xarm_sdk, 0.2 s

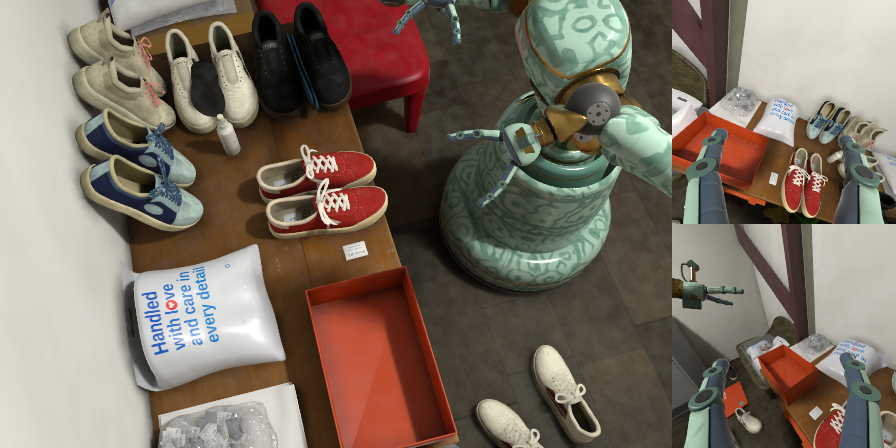R 382 1 494, 54 83 -14, 83 -56 -10, 83, tips 0 -49 96, 0 49 97. L 412 267 523, 92 3 -39, 17 -93 32, 83, tips 0 50 96, 0 -49 97. Camera 655 619 1250, -6 -41 -91, -97 25 -5
right.set_servo_cartesian([382.0, 1.4, 494.0, -143.2, -80.0, 19.7])
right.set_gripper_position(850)
right.move_thumb(0.0, -49.5, 96.5)
right.move_index(0.0, 49.0, 96.9)
left.set_servo_cartesian([412.1, 266.8, 522.6, 141.3, -59.7, 45.0])
left.set_gripper_position(850)
left.move_thumb(0.0, 49.7, 96.4)
left.move_index(0.0, -49.4, 96.7)

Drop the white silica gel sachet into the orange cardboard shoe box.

right.set_servo_cartesian([382.1, 1.1, 494.2, -143.2, -80.0, 19.7])
left.set_servo_cartesian([412.3, 266.4, 522.7, 141.3, -59.7, 45.0])
